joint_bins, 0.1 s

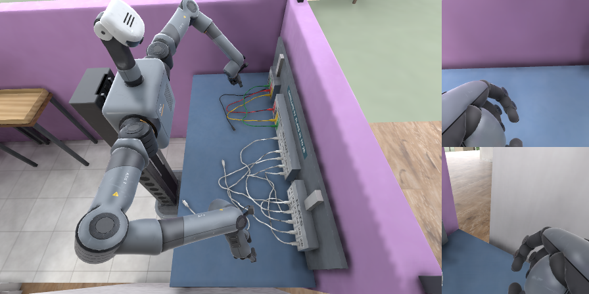R joints 91 111 -121 118 -135 55 -38, 443 -482 142, 40 11 -91, 9 -99 -8, 6, tips 17 31 108, 25 62 109, 6 44 75, -13 40 66. L joints 84 90 -122 101 -119 57 -11, 461 488 74, 45 -3 -89, 40 -89 23, 11, tips 16 -28 108, 26 -65 109, 6 -44 75, -13 -40 67. Torso joints 757. Base. Camera 364 -569 984, -3 53 -85, 100 -1 -4

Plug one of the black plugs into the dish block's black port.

128 128 128 128 128 128 128 15 128 128 128 128 128 128 128 128 128 128 128 128 125 130 125 141 109 135 136 24 128 128 128 128 128 128 128 128 128 128 128 128 128 128 128 128
